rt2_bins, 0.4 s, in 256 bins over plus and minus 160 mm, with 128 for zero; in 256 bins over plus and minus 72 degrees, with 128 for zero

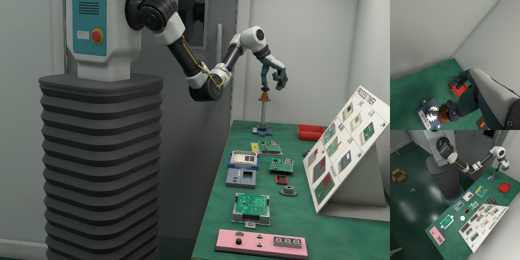R 552 -381 185, 0 0 -100, 73 -68 0, 38, tips 16 23 123, 24 76 125, 6 76 125, -10 40 66, -21 39 60. Base. Camera -1214 -1016 464, 85 47 -25, 49 -87 4

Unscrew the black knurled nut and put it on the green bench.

0 102 135 129 128 128 125 129 128 125 128 128 128 128 128 128 128 128 128 128 128 128 128 128 128 128
